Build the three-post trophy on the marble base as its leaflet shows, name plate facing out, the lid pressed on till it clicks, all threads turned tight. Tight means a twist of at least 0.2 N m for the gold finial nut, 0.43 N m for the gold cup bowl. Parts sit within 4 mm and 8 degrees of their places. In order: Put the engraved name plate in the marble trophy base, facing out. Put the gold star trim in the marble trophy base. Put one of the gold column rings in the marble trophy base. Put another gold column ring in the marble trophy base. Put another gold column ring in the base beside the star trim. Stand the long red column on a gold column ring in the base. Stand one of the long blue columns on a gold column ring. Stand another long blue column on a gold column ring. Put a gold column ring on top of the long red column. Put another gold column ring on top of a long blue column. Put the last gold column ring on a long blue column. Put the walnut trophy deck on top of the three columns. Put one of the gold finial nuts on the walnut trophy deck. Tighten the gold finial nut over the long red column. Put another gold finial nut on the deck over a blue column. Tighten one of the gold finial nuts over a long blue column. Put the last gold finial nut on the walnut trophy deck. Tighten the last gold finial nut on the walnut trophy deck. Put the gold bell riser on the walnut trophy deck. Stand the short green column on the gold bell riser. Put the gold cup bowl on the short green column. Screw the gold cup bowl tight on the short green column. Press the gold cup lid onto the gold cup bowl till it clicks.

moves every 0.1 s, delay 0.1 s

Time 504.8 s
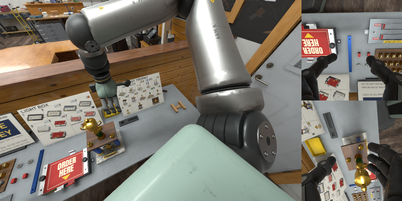C549 R457593328500600500526500403060t500460645i523538646m500538647r477538647e527502342 L331630242500600500406500466055t500537645i523398629m500464647r477397629e368538181

hold
hold
hold
hold
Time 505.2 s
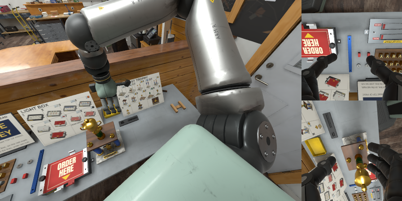C549 R456593328500600500526500403060t500460645i523538646m500538647r477538647e527502342 L331631242500600500406500466055t500537644i523398629m500464647r477397629e368538181

hold
hold
hold
hold
hold
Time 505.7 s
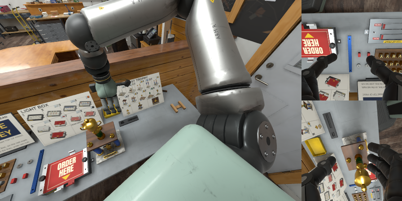C549 R456593328500600500526500403060t500460645i523538646m500538647r477538647e527502342 L331630242500600500406500466055t500537644i523398629m500464647r477397629e367538181

hold
